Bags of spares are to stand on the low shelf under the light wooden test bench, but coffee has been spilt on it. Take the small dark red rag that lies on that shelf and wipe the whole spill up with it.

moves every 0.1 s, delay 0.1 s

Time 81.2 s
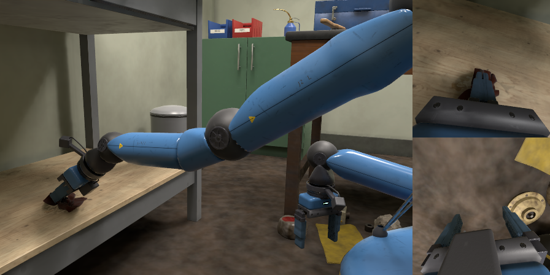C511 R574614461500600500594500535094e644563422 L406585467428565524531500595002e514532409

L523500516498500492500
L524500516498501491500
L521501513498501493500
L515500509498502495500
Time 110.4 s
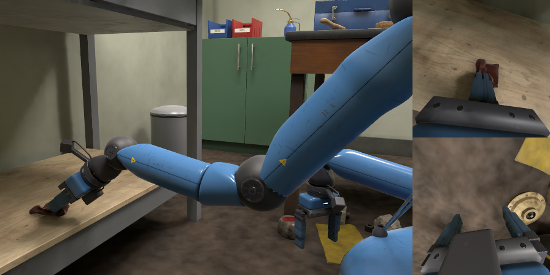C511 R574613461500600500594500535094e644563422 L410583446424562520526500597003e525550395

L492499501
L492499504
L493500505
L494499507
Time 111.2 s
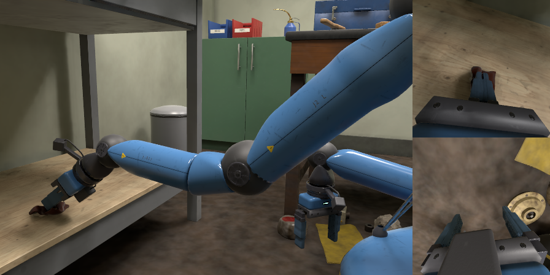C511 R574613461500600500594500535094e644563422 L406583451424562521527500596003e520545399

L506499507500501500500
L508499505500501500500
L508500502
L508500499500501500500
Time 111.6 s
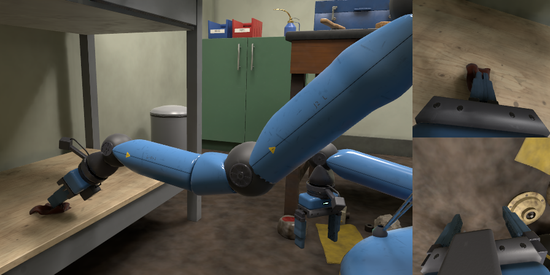C511 R574614461500600500594500535094e644563422 L409583453424561522528500596003e522546399

L508500497
L508500495
L507500494500499500500
L506499493
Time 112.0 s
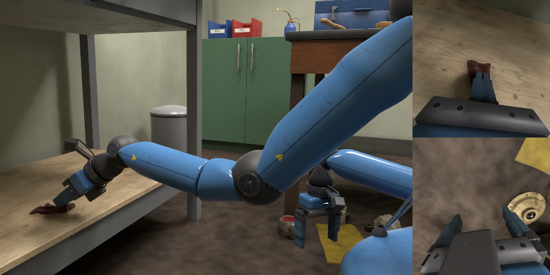C511 R574614461500600500594500535094e644563422 L412583451424561523528500596003e525550397

L504500493500499500500
L503500492
L503500491500499500500
L503500491
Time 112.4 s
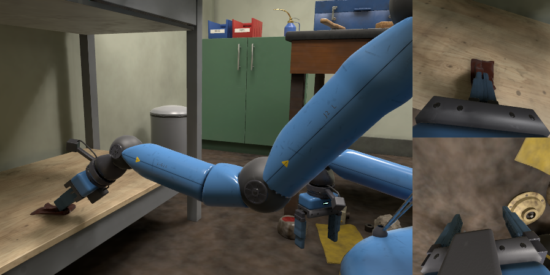C511 R574614461500600500594500535094e644563422 L414583447424561522527500596003e528552395

L503499492500499500500
L504500492
L505500493500499500500
L506500494
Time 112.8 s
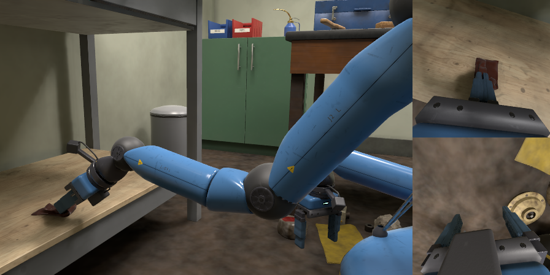C511 R574614461500600500594500535094e644563422 L416583444424561521526500596003e530554393

L508499497
L509500500
L509499503500501500500
L510500505
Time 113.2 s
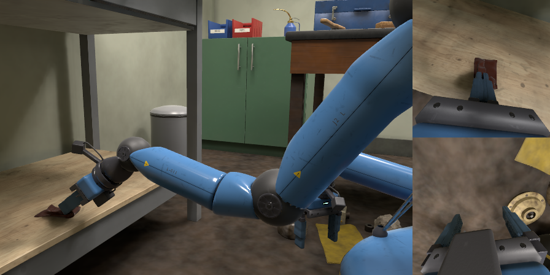C511 R574614461500600500594500535094e644563422 L419583444424561521527500596003e533556392

L510500508500502500500
L509500511500502500500
L509499513500502500500
L509500515500503500500
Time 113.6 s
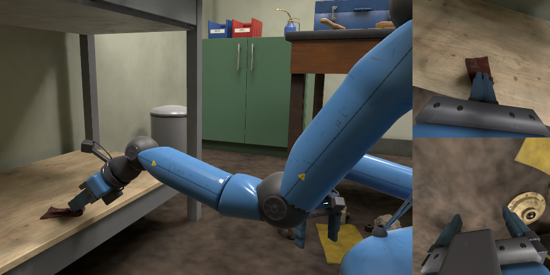C511 R574614461500600500594500535094e644563422 L424583448425561523529500596003e535557392

L508500517500504500500
L507500520500504500500
L507499523500504500500
L507499524500504500500
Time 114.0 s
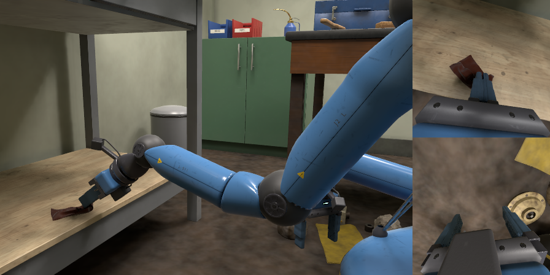C511 R574613461500600500594500535094e644563422 L427583457426561528535500594003e536557395

L506500520500503500500
L503500514500502500500
L502499507
hold
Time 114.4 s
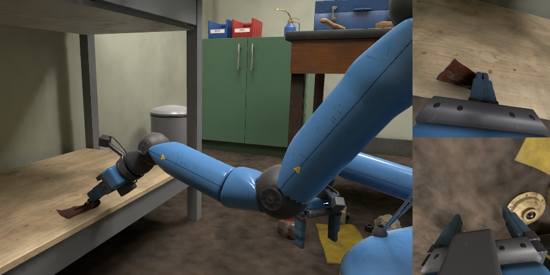C511 R574614461500600500594500535094e644563422 L429583463427561530538500593003e535556398

L500500500
hold
L499499500
L494499501
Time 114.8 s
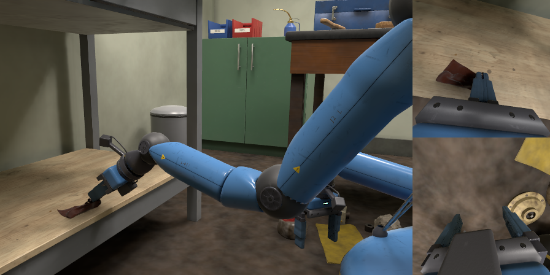C511 R574614461500600500594500535094e644563422 L429583463427561530538500592003e535555398

L487500501
L477499501500498500500
L470500500500497500500
L468499495500497500500
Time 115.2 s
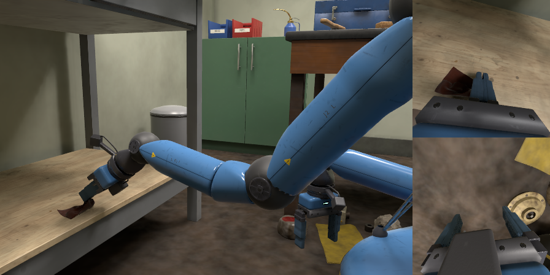C511 R574614461500600500594500535094e644563422 L418583464426561528535500594003e528550401

L471499489500497500500
L475499487500496500500
L479499486500496500500
L484499486500497500500
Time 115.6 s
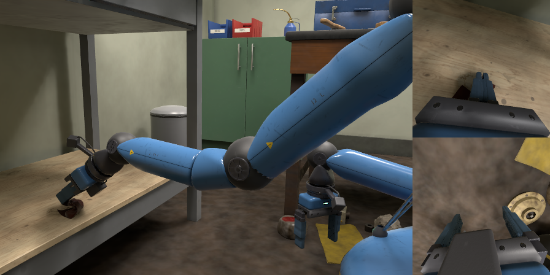C511 R574614461500600500594500535094e644563422 L408583459425562524531500595003e519543402

L488500486500497500500
L490499489
L491500491500498500500
L492500492
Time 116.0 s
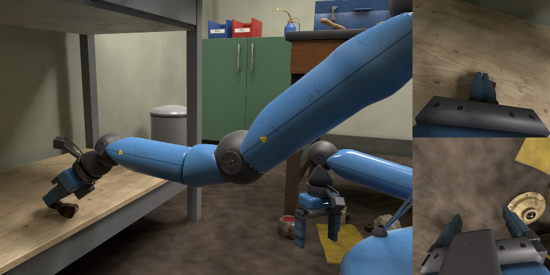C511 R574613461500600500594500535094e644563422 L403583454424562522527500596003e516540401

L493499494500499500500
L492499495500499500500
L492500496500498500500
L493499500
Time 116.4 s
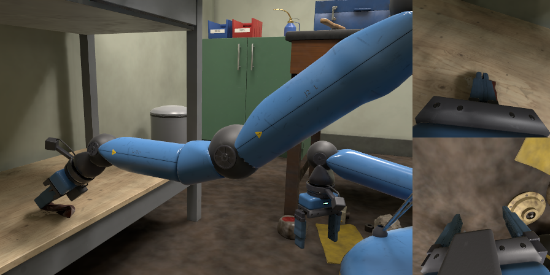C511 R574614461500600500594500535094e644563422 L399583452424562520526500597003e514537401

L494499503
L496499506500501500500
L498499508
L500499509500501501500
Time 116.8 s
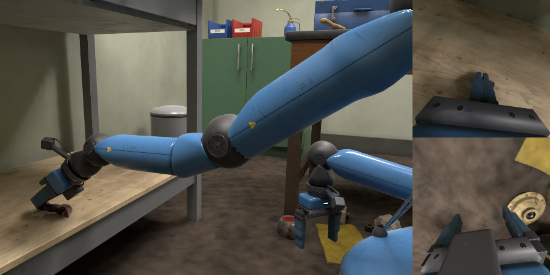C511 R574614461500600500594500535094e644563422 L397583454424562521526500597003e511533403

L502499509500502501500
L504500508
L504501507500501499500
L504500507
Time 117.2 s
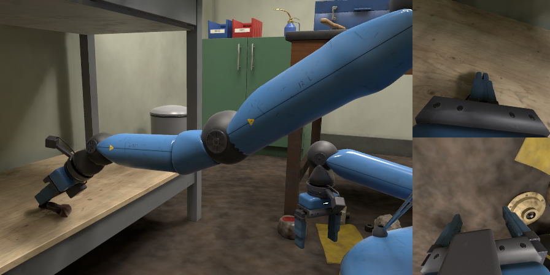C511 R574614461500600500594500535094e644563422 L399583458424561522528500596003e511532405

L505499508500501500500
L505499508500502500500
L505500508
L506500509500501500500
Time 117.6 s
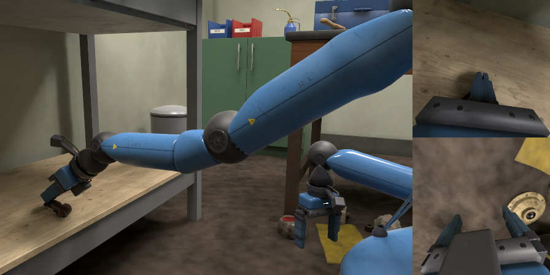C511 R574614461500600500594500535094e644563422 L401583461425562524530500595003e512532406

L507500510500502500500
L508500511500502500500
L509499513500502500500
L511499517500503500500
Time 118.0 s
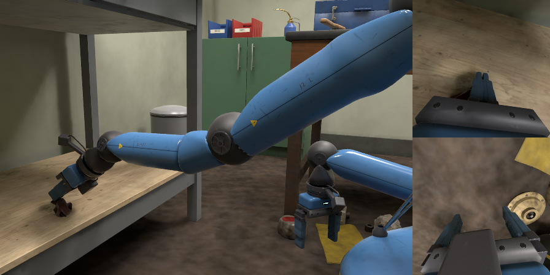C511 R574614461500600500594500535094e644563422 L404583466426562526533500594003e514534407

L514499523500504500500
L518499530500505500500
L521499536500506501500
L523500539500507501500
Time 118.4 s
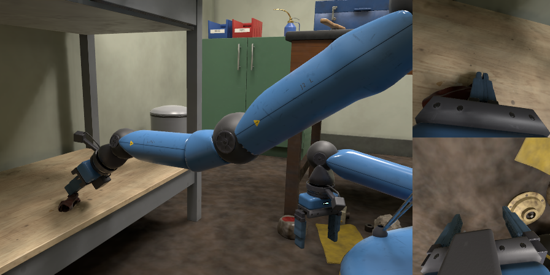C511 R574614461500600500594500535094e644563422 L412583479427561531540500592003e517534412

L524500540501508501500
L525499541501508502500
L526499541501509502500
L529500539502509502500
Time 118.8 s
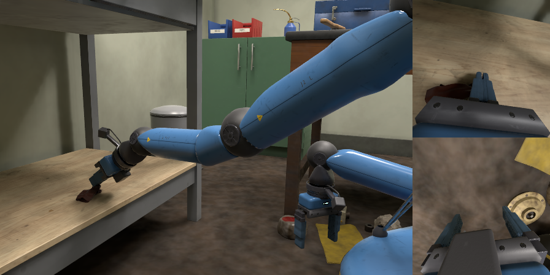C511 R574614461500600500594500535094e644563422 L424583497430559541551500586003e521532419

L531500537501508501500
L532500536501508501500
L533499535501508501500
L534500533501507501500
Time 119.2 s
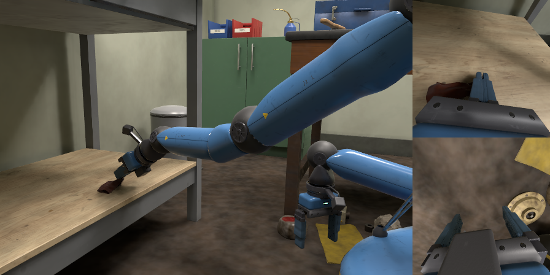C511 R574614461500600500594500535094e644563422 L438583513435557550561500579003e527532424

L532500529500506500500
L524500521500505499500
L516499513500503499500
L508499507500502500500
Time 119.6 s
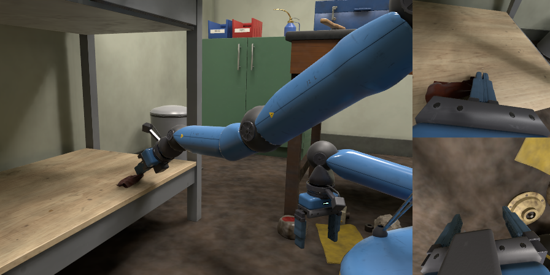C511 R574614461500600500594500535094e644563422 L449583522439557554566500575003e531532427

L502500502
hold
hold
L498499502502501502500
